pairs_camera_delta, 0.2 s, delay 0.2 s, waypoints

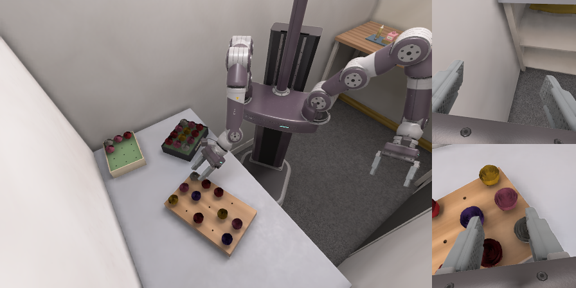R -74 120 915, -65 72 23, -51 -64 57, 52. L 643 124 805, -34 94 9, -60 -29 74, 94. Base. Camera 904, -5 -64 -77

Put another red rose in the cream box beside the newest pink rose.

R: position x=+37 y=+23 z=+2 rotation rx=+0.1 ry=-1.3 rz=-2.0 | L: position x=-1 y=+0 z=+0 rotation rx=-0.1 ry=+0.0 rz=+0.0 | base forward=+0 left=+0 turn_left=+0.0
